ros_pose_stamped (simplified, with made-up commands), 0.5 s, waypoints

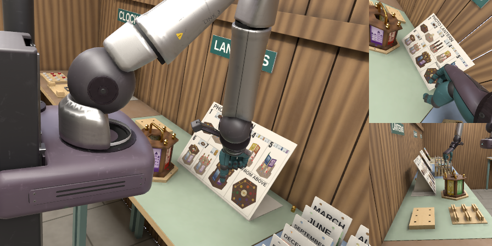R 459 71 192, 4 3 -100, 77 64 5, 17, tips 15 24 124, 15 70 126, 7 43 74, -10 40 66, -21 39 60. Base. Camera -83 -518 646, 50 78 -37, 87 -47 16
pose: {position: {x: 0.4588, y: 0.0711, z: 0.1920}, orientation: {x: 0.423, y: 0.906, z: 0.023, w: 0.012}}
gripper: {position: 0.0170}
thumb: {thumb_x: 0.0147, thumb_y: 0.0243, thumb_z: 0.1244}
index: {index_x: 0.0148, index_y: 0.0697, index_z: 0.1255}
middle: {middle_x: 0.0066, middle_y: 0.0430, middle_z: 0.0738}
ring: {ring_x: -0.0098, ring_y: 0.0401, ring_z: 0.0660}
little: {little_x: -0.0211, little_y: 0.0387, little_z: 0.0599}
base: {forward: 0.0000, left: 0.0000, turn_left: 0.000}

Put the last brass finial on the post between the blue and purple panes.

pose: {position: {x: 0.4583, y: 0.0714, z: 0.1579}, orientation: {x: 0.423, y: 0.906, z: 0.023, w: 0.012}}
gripper: {position: 0.0166}
thumb: {thumb_x: 0.0148, thumb_y: 0.0244, thumb_z: 0.1244}
index: {index_x: 0.0148, index_y: 0.0698, index_z: 0.1255}
middle: {middle_x: 0.0066, middle_y: 0.0431, middle_z: 0.0741}
ring: {ring_x: -0.0098, ring_y: 0.0401, ring_z: 0.0659}
little: {little_x: -0.0209, little_y: 0.0387, little_z: 0.0600}
